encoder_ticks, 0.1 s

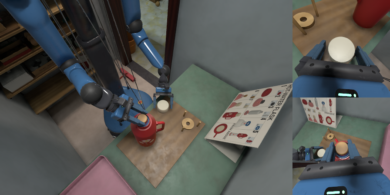R joints 0 -4 119 29 -71 146, 537 -117 309, 64 46 -62, 58 -82 0, 40. L joints -2 -7 72 59 -38 98, 470 83 45, 56 -55 -62, -70 -72 0, 94. Torso joints 830. Base. Camera 741 -228 867, -41 29 -86, 65 75 -6
2053,1998,3399,2380,1240,3706,40,2023,1967,2871,2722,1617,3162,94,830,0,0,2048

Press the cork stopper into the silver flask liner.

2054,1996,3403,2381,1240,3706,31,2023,1964,2874,2722,1617,3162,94,831,0,0,2048
